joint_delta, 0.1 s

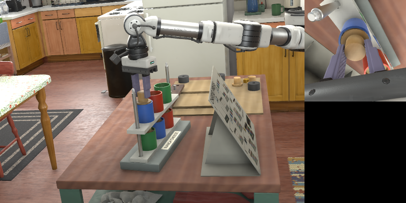R joints -59 102 85 43 86 102 134, 783 409 1091, 0 0 -100, 87 -48 0, 31. Torso joints 679. Base. Camera 447 1695 1501, 22 -92 -31, -98 -20 -10

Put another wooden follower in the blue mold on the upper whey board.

R498496501503501496499498 B500500500
